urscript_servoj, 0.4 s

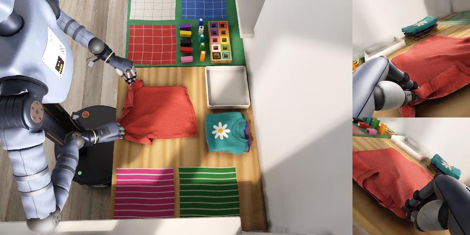R joints 6 56 -88 126 -56 -54 104, 258 -112 811, 28 26 -92, 90 27 35, 0, tips 13 47 122, 23 51 126, 2 46 125, -13 47 122, -28 49 110. L joints -38 34 -21 119 8 -9 26, 293 127 803, 25 -42 -87, -89 24 -38, 0, tips 14 -44 125, 23 -52 126, 2 -52 127, -13 -47 122, -28 -49 109. Torso joints 775. Base. Camera 487 -534 1985, 2 37 -93, 100 -3 1
servoj([0.1062, 0.9837, -1.5349, 2.1978, -0.9835, -0.9496, 1.8128]) # right
rq_move(255) # right
set_thumb([0.013, 0.047, 0.122]) # right
set_index([0.023, 0.051, 0.126]) # right
set_middle([0.002, 0.046, 0.125]) # right
set_ring([-0.013, 0.047, 0.122]) # right
set_little([-0.028, 0.049, 0.110]) # right
servoj([-0.6613, 0.5965, -0.3603, 2.0820, 0.1320, -0.1618, 0.4532]) # left
rq_move(255) # left
set_thumb([0.014, -0.044, 0.125]) # left
set_index([0.023, -0.052, 0.126]) # left
set_middle([0.002, -0.052, 0.127]) # left
set_ring([-0.013, -0.047, 0.122]) # left
set_little([-0.028, -0.049, 0.109]) # left
set_torso([0.775])
set_base([0.000, 0.000, 0.0000])

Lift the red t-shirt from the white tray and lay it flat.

servoj([0.0579, 0.9672, -1.5538, 2.1395, -1.0320, -0.9307, 1.8511]) # right
set_thumb([0.020, 0.072, 0.108]) # right
set_index([0.018, 0.030, 0.116]) # right
set_middle([0.005, 0.038, 0.120]) # right
servoj([-0.6929, 0.5703, -0.3660, 2.0553, 0.1103, -0.1431, 0.4353]) # left
set_thumb([0.020, -0.080, 0.107]) # left
set_index([0.018, -0.031, 0.116]) # left
set_middle([0.005, -0.039, 0.120]) # left
set_little([-0.027, -0.050, 0.109]) # left
